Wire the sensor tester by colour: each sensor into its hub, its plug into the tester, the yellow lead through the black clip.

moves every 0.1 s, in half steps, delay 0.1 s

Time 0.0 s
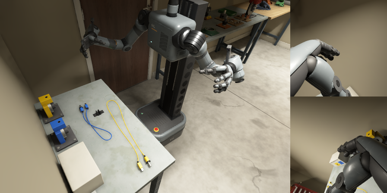C544 R437618470569503428428510432096t517487622i529606624m506607625r482607621e470667576 L575605392404510475477522595096t517513622i529394624m506393625r482393621e619661497

hold
Lm500502500
Lm500519499r501511502
Lm500544486r504542495
Li500501500m500555464r505563468
Lm500542457r504552450
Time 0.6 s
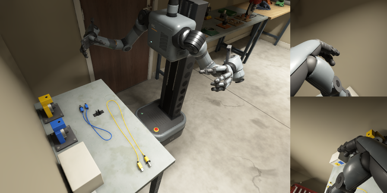C544 R436618470569503428428510432096t517487622i529606624m506607625r482607621e470667576 L575605392404510475477522595086t517513622i529394624m506426618r485421621e619661497

Lr501525456
Lm500505486
Lm500502493r500501493
Li500501501m500500495r500499495
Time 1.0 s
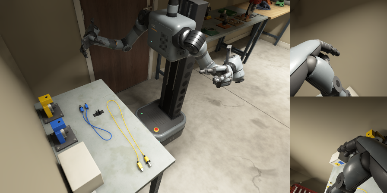C544 R436618470569503428428510432096t517487622i529606624m506607625r482607621e470667576 L575605392404510474477522595071t517513622i529395624m506456579r487461571e619661497

Lt500494502i499511502
Lt500489502i498516502
Lt500488501i499514500r500500499
Lt500488500i499510499
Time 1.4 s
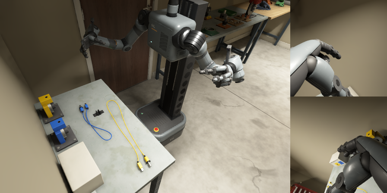C544 R436618470569503428428510432096t517487622i529606624m506607625r482607621e470667576 L575605392404510475477522595057t517505624i528408626m506456575r487460567e619661497

Lt500490500i499509500
Lt500488500i499512500
Lt500488500i499512500
Lt500490500i499512500
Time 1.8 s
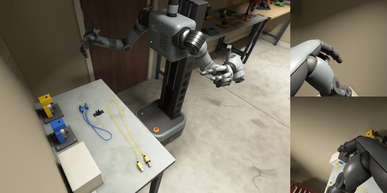C544 R436618470569503428428510432096t517487622i529606624m506607625r482607621e470667576 L575605392404510475477522595036t517491624i526421625m506456575r487460567e619661497

Lt500491500i499512500
Lt500492500i500505500
Lt500492500i500505500
Lt500494500i500501500
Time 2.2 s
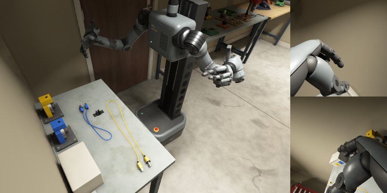C544 R436618470569503428428510432096t517487622i529606624m506607625r482607621e470667576 L575605392404510475477522595020t517480624i525433625m506456575r487460567e619661497

Lt501488497i499516495m500500498r500500498
Lt500498500i500501500m500501500r500500499
Lt500495499i500504499m500501500
Lt502480494i499516493m500500498r500500499
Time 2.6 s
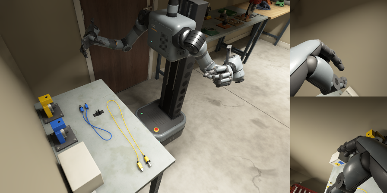C544 R436618470569503428428510432096t517487622i529606624m506607625r482607621e470667576 L575605392404510475477522595008t517472623i525440624m506457574r487460566e619661497

Lt499500501i500496501m500499500r500500501
hold
Lm500500502
hold
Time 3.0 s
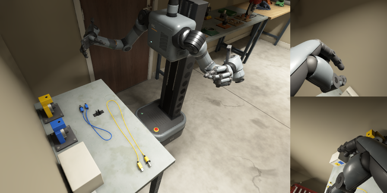C544 R436618470569503428428510432096t517487622i529606624m506607625r482607621e470667576 L575605392404510475477522595007t517470623i525437624m506456574r487460566e619661497

hold
hold
L496504496500502503500
L488510489503506506500
L477514481505508510500
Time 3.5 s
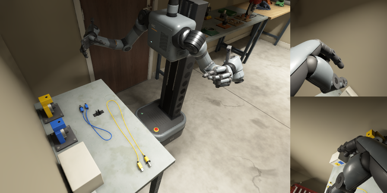C544 R437618471569503428428510432096t517487622i529606624m506607625r482607621e470667576 L575606392403509476478521595010t516473624i525435625m506456575r487460567e619662497

L465520476506512514500
L452526469509516517500e481526458
L436530466511520518500e475530447
L416532464512524519500e472530442
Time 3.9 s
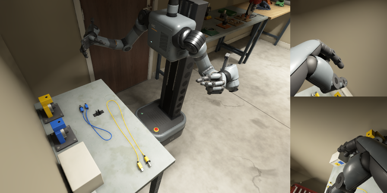C544 R437618470569503427428510432096t517487622i529606624m506607625r482607621e470667576 L566610386401500486486514598011t516473624i525435625m506456575r487460567e616666490

L397534465515528519500e466530433
L376534470515532516500e460528428
L353532479515536514500e453524421
L328528492515540511500e445520415
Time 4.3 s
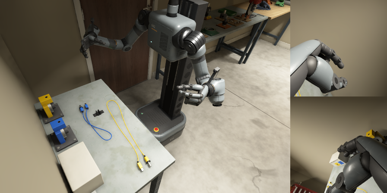C544 R437618470569503427428510432096t517487622i529606624m506607625r482607621e470667576 L542617380401486508507503600011t516473624i525435625m506456575r487460567e608672476

L311522508514544505500e440514412
L299518530513546501500e435506408
L291516553508548494500
L291516574504548487500
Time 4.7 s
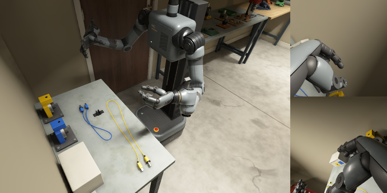C544 R436618470569503427428510432096t517487622i529606624m506607625r482607621e470667576 L501622385410480538540494591011t516473624i525435625m506456575r487460567e595676457

L296520595498546482500
L309528610493544478500e424470414
L327536618488540472500e427460414
L346548617482536467500e427450420
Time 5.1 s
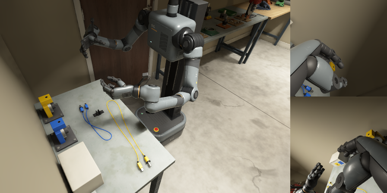C544 R436618470569503427428510432096t517487622i529606624m506607625r482607621e470667576 L459627408427492568568489572011t516473624i525435625m506456575r487460567e578672439

L369562610476532464500e427442425
L392576597470526462500e432436432
L414584573467520462500e438434440
L435586547464514462500e444430446
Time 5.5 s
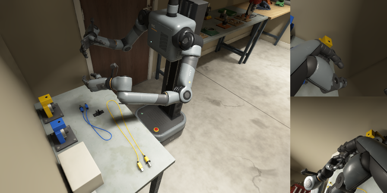C544 R436618470569503427428510432096t517487622i529606624m506607625r482607621e470667576 L433642431446523581579482558011t516473624i525435625m506456575r487460567e562661423

L453588519462508465500e450428451
L467584491462504468500e459430459
L477576468462500470500e462430465
L487564450462496473500e468434470
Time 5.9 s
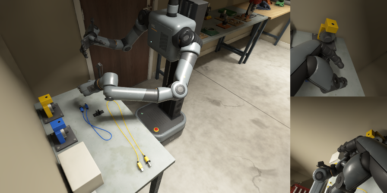C544 R436618470569503427428510432096t517487622i529606624m506607625r482607621e470667576 L424662434461556573578478559011t516473624i525435625m506456575r487460567e551646413

L495550438465494476500e475440477
L500540435468494479500e479444481
L504530433472492483500e485450484
L506520437477492487500e490460488
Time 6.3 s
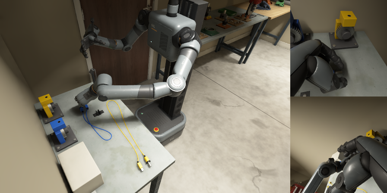C544 R436618470569503427428510432096t517487622i529606624m506607625r482607621e470667576 L423673421469578555572481567011t516473624i525435625m506456575r487460567e545633408

L506512446480494490500e491468492
L505506459484496494500e494476495
L503502473490498496500e496484496
L502502489
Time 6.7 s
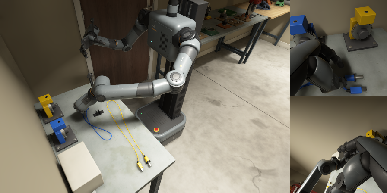C544 R436618470569503428428510432096t517487622i529606624m506607625r482607621e470667576 L424676410472586543568486572011t516473624i525435625m506456575r487460567e543626406

L501500496499498499500
hold
L500498500500500500500
hold
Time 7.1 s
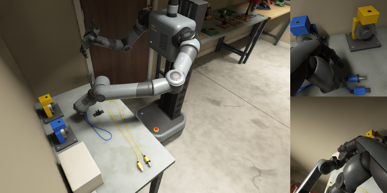C544 R436618470569503428428510432096t517487622i529606624m506607625r482607621e470667576 L424676409473587542568486572011t516473624i525435625m506456575r487460567e543625406

L497504506
L492508512500502500500
L485516519500506500500
L481524526500508500500
L481532526500508500500
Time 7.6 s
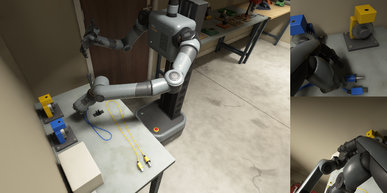C544 R437618470569503428428510432096t517487622i529606624m506607625r482607621e470667576 L422678411474587542569486571011t516473624i525435625m506456575r487460567e541626407

L487534520500506500500
L493530510
L497522503
L499514501
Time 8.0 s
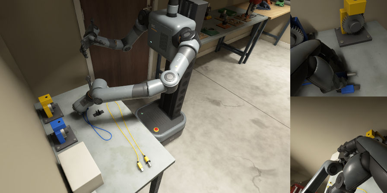C544 R436618470569503427428510432096t517487622i529606624m506607625r482607621e470667576 L419685415476587544572486568010t516473624i525435625m506456575r487460567e538629410

hold
hold
hold
hold
L501500499
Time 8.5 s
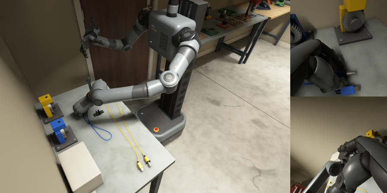C544 R436618470569503428428510432096t517487622i529606624m506607625r482607621e470667576 L419687415476587544572486568010t516473624i525435625m506456575r487460567e537630411

L501504499
L501508499
L501510499
L501510499
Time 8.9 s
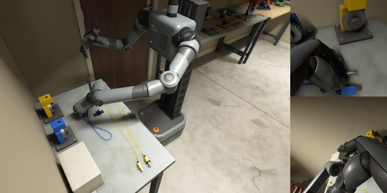C544 R436618470569503428428510432096t517487622i529606624m506607625r482607621e470667576 L419687415475587544572486568010t516473624i525435625m506456575r487460567e537630411

L500512500
L501514501
L501500501
hold
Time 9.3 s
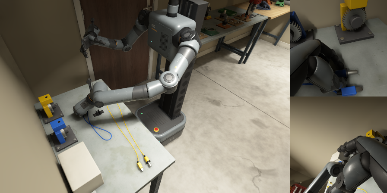C544 R437618471569503428428510432096t517487622i529606624m506607625r482607621e470667576 L419688415475586544572487568010t516473624i525436625m506456575r487460567e537631411

hold
hold
hold
hold
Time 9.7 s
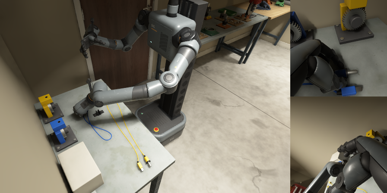C544 R436618470569503428428510432096t517487622i529606624m506607625r482607621e470667576 L419688415475587544572486568010t516473624i525435625m506456575r487460567e537631411

L500500500
L500498500t501495500i500503500
Lt500493500i499505500
Li499505500
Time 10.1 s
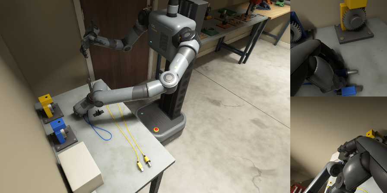C544 R436618470569503428428510432096t517487622i529606624m506607625r482607621e470667576 L419688415475587544572486568010t516472624i525435625m506456575r487460567e537631411

Lt500494500i499506500
Lt501495498i500505498
Lt502488496i499511496m500500497r500500498
Lt503482493i499517493r500500497
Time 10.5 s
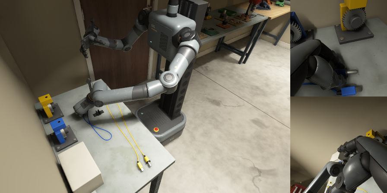C544 R436618470569503428428510432096t517487622i529606624m506607625r482607621e470667576 L419688415476587544572486568003t516467625i525439626m506456575r487460567e537631411

Lt503481493i499517493m500500497
Li499518493m500500497r500500497
Lm500500497r500500497
Lm500500497
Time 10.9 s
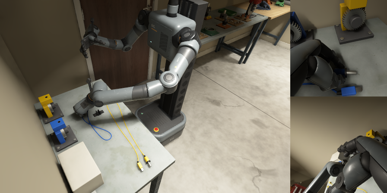C544 R436618470569503428428510432096t517487622i529606624m506607625r482607621e470667576 L419688415476587544572486568001t515465623i525440625m506456571r487460563e537631411

Lt505483494m500500497r500500497
hold
Lt506483494m500500497r500499497
hold
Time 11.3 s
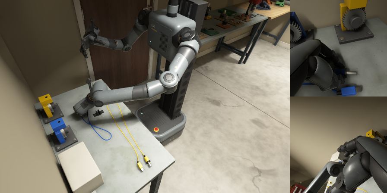C544 R436618470569503428428510432096t517487622i529606624m506607625r482607621e470667576 L419688415476587544572486568001t514465623i525440625m506456568r487460560e537631411

L501498501t506479492i498522490m500500497r500499498
L501490501t507470487i498530484m500499498r500499499
L500480500t507469486i497531483m500499498r500499499
L499464499r500499499
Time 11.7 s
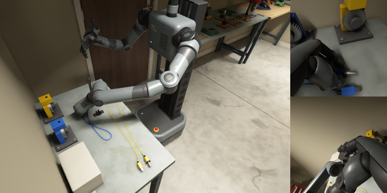C544 R436618470569503428428510432096t517487622i529606624m506607625r482607621e470667576 L419687415476587544572486568000t514465623i525440624m506456564r487458557e538630411

L498450496496502499500t510468485
L498446490487502496500
L498448482481504494500
L496452478474506490500
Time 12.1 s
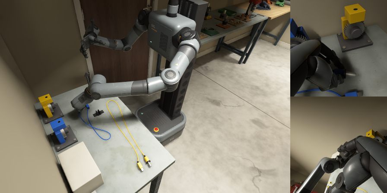C544 R436618470569503428428510432096t517487622i529606624m506607625r482607621e470667576 L419677413477590538572489568000t512464623i525441624m506455564r486457557e537625409

L493454472468508487500
L493454469465508487500
L495456471465506487500t513469485i498531483
L495456471465506487500
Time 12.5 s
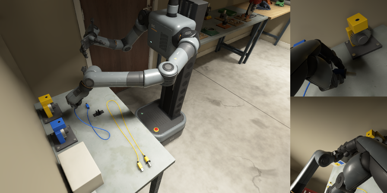C544 R436618470569503428428510432096t517487622i529606624m506607625r482607621e470667576 L418668406487598517576499565000t512464623i525441624m506455564r486457557e533616409

L495456471465508487500
L495456471465508487500
L495456473465508487500
L496456472465508487500
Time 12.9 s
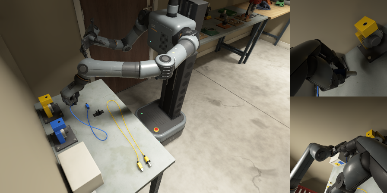C544 R436618470569503428428510432096t517487622i529606624m506607625r482607621e470667576 L417659399496600492579508560000t514465623i525441624m506455564r486457557e529608410

L495458471465506487500
L495458471465506487500
L495460471465508487500
L495462471465508487500
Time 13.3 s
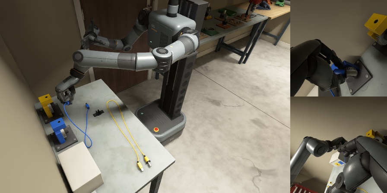C544 R436618470569503428428510432096t517487622i529606624m506607625r482607621e470667576 L416650392503594467584515553001t514465623i525441624m506455564r486457557e525601413

L495466471467506489500
L494472468467506489500
L490480464464508489500
L488490462464508489500
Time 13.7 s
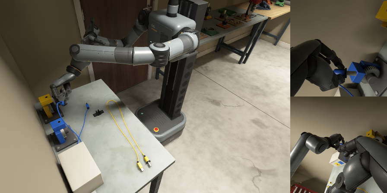C544 R436618470569503428428510432096t517487622i529606624m506607625r482607621e470667576 L415643384509582444588520544001t514465623i525441624m506455564r486457557e522596416

L487496461465508487500e477492522
L488498462468508487500t512468485e478488524
L489494465468506490500e477490525
L493496475477504492500e482494519
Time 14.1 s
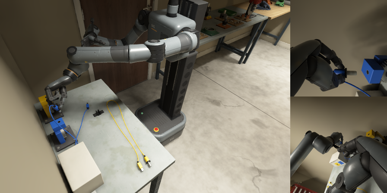C544 R436618470569503427428510432096t517487622i529606624m506607625r482607621e470667576 L412641375511565425592522533001t515465623i525441624m506455564r486457557e517595421

L495498485486504495500e488496513
L498498490493502499500
hold
hold
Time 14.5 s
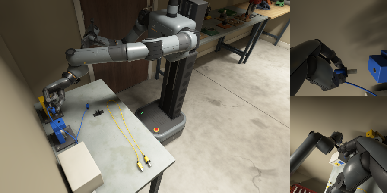C544 R436618470569503427428510432096t517487622i529606624m506607625r482607621e470667576 L411641371511557419593523529001t517466623i525440624m506455564r486457557e514594424

hold
hold
L501506501496500499500
L500514503492500500500
L500524506486500501500e486502515
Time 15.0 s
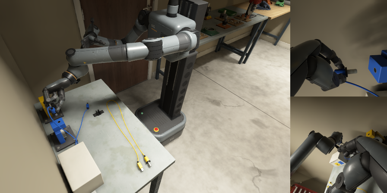C544 R436618470569503428428510432096t517487622i529606624m506607625r482607621e470667576 L411641371511556418593523529001t517466623i525440624m506455564r486457557e514594424

L500530506483500501500e480502522
L499530507486500501500e483506522
L500528503489500500500e484512518
L500520500e491508513
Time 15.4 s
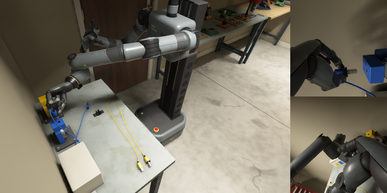C544 R436618470569503428428510432096t517487622i529606624m506607625r482607621e470667576 L411647373511547413593526526001t517466623i525440624m506455564r486457557e511595428

L500514500497500500500e492504512
Le495502506
hold
hold
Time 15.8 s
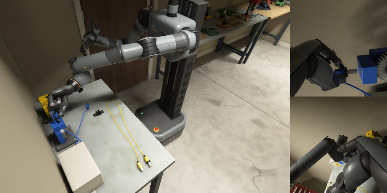C544 R436618470569503428428510432096t517487622i529606624m506607625r482607621e470667576 L411650372511544411593527525001t517466623i525440624m506455564r486457557e509596430

hold
L501500501
L501504501
L501506499
L501510499e496500507
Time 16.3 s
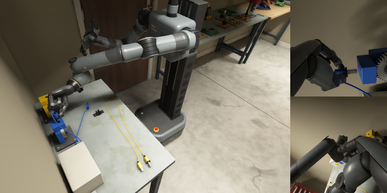C544 R436618470569503428428510432096t517487622i529606624m506607625r482607621e470667576 L411651373511545411593527525001t517466623i525440624m506455564r486457557e510596430

L500508500e491500510
L500504500
hold
hold
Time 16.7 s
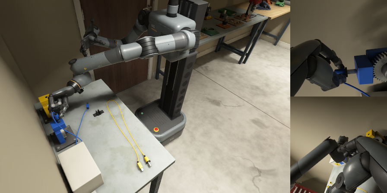C544 R436618470569503428428510432096t517487622i529606624m506607625r482607621e470667576 L411652372511545411593527525001t517466623i525440624m506455564r486457557e509597431

L500502500
L500502503
hold
L500500503
L500504500
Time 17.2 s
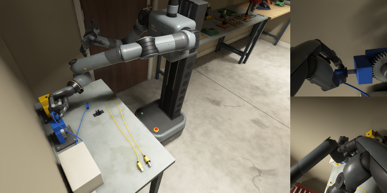C544 R436618470569503428428510432096t517487622i529606624m506607625r482607621e470667576 L411653372511545411593527525001t517466623i525440624m506455564r486457557e509597431

L500506500t508467485
L500510500
L500510500
L500512500
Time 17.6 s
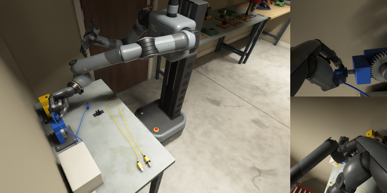C544 R436618470569503428428510432096t517487622i529606624m506607625r482607621e470667576 L411654372511545411593527525001t517466623i525441624m506455564r486457557e508598432

L500510500
L501512501
L501512501
L500512500
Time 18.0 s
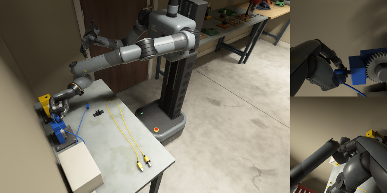C544 R436618470569503428428510432096t517487622i529606624m506607625r482607621e470667576 L411656372511545411593527525001t517466623i525441624m506455564r486457557e508599432

L500510500
L500510503
L499512501
L499514501
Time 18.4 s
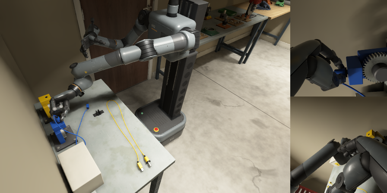C544 R437618471569503428428510432096t517487622i529606624m506607625r482607621e470667576 L411658372511544411593528525001t516465623i525440624m506455564r486457557e507601433

L499502499500500500500
L500500500
L500502500
hold
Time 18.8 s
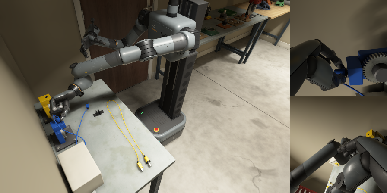C544 R437618470569503428428510432096t517487622i529606624m506607625r482607621e470667576 L411658372511544411593528525001t516466623i525441624m506455564r486457557e507601433

hold
hold
L501508501
L501516501
L500520503
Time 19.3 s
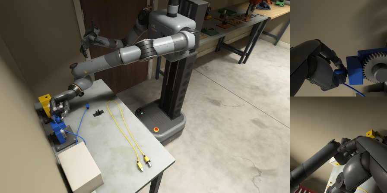C544 R437618471569503428428510432096t517487622i529606624m506607625r482607621e470667576 L411658372511544411593528525001t516465623i525440624m506455564r486457557e507601433

L500526500
L500532500
L499536501503502497500
L499540501t506468485i498531484
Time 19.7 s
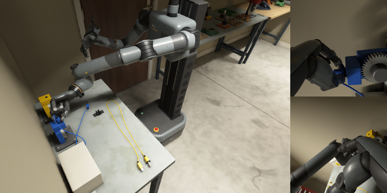C544 R437618471569503427428509432096t517487622i529606624m506607625r482607621e470667576 L411659372511543410592529525000t514464623i525440625m506455564r486457557e507603434

L499544501
hold
hold
L499542499
